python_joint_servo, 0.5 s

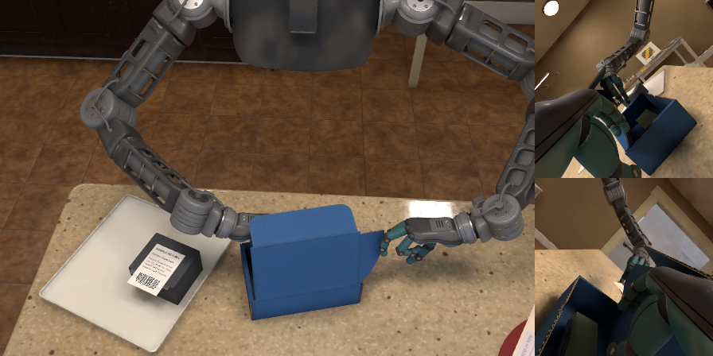R joints 45 40 -60 96 -67 48 106, 490 -17 126, 10 47 -88, -11 88 46, 48, tips 15 16 124, 24 77 126, 7 82 126, -10 40 66. L joints 53 68 -74 96 -34 53 78, 484 227 127, 15 -46 -88, 3 89 -46, 49, tips 15 -16 124, 23 -78 126, 7 -80 126, -10 -40 66. Torso joints 485. Base. Camera 1222 31 1150, -67 -7 -74, -8 100 -2
right.servo_j([0.780, 0.703, -1.055, 1.672, -1.177, 0.842, 1.847])
right.gripper.move(0.048)
right.move_thumb(0.015, 0.016, 0.124)
right.move_index(0.024, 0.077, 0.126)
right.move_middle(0.007, 0.082, 0.126)
right.move_ring(-0.010, 0.040, 0.066)
left.servo_j([0.925, 1.190, -1.288, 1.667, -0.598, 0.917, 1.366])
left.gripper.move(0.049)
left.move_thumb(0.015, -0.016, 0.124)
left.move_index(0.023, -0.078, 0.126)
left.move_middle(0.007, -0.080, 0.126)
left.move_ring(-0.010, -0.040, 0.066)
torso.move(0.485)
base.move(0.000, 0.000, 0.000)

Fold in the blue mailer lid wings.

right.servo_j([0.789, 0.698, -1.066, 1.665, -1.166, 0.836, 1.840])
right.gripper.move(0.046)
right.move_middle(0.006, 0.078, 0.125)
right.move_ring(-0.010, 0.041, 0.067)
left.servo_j([0.920, 1.181, -1.284, 1.662, -0.589, 0.918, 1.352])
left.gripper.move(0.047)
left.move_index(0.020, -0.074, 0.125)
left.move_middle(0.009, -0.082, 0.126)
left.move_ring(-0.010, -0.040, 0.065)
